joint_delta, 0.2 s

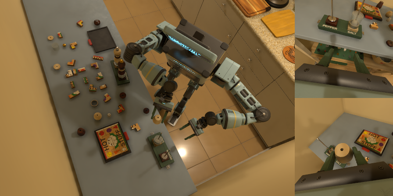R joints 138 9 -93 96 -118 75 79, 578 67 271, 75 18 -64, 25 -97 1, 53. L joints 96 79 -87 136 -139 38 47, 474 249 62, 67 -40 -63, -51 -86 1, 62. Torso joints 408. Base. Camera 1072 183 1514, -41 -17 -90, -57 81 10

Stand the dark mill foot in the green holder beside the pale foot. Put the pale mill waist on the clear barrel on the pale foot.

R494479499470497495493495 L500500499498502498498500 B500500500
